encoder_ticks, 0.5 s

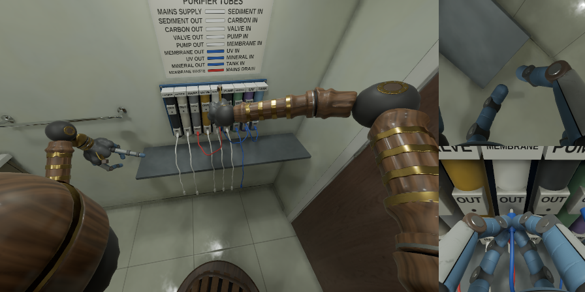R joints 9 104 -107 101 33 -60 -129, 809 219 1157, 82 33 -46, -3 -79 -62, 8, tips 0 -13 179, 13 0 179, 0 15 180, -15 0 180. L joints 99 43 -55 112 61 -112 6, 470 671 978, 33 -13 -94, -91 -32 -27, 24, tips 0 22 179, 146 0 158, 0 -22 179, -146 0 157. Torso joints 339. Base. Head 15 44. Camera 115 25 1587, 69 19 -70, 26 -97 0
2152,3234,834,3196,2424,1362,579,8,0,-13,179,13,0,179,0,15,180,-15,0,180,3174,2543,1419,3317,2742,770,2116,24,0,22,179,146,0,158,0,-22,179,-146,0,157,339,0,0,2048,2219,2548

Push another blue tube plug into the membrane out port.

2142,3231,832,3168,2432,1377,565,0,0,7,166,-17,0,159,0,-17,159,17,0,159,3173,2543,1418,3315,2742,771,2115,24,0,22,179,145,0,158,0,-23,179,-145,0,158,339,0,0,2048,2218,2548
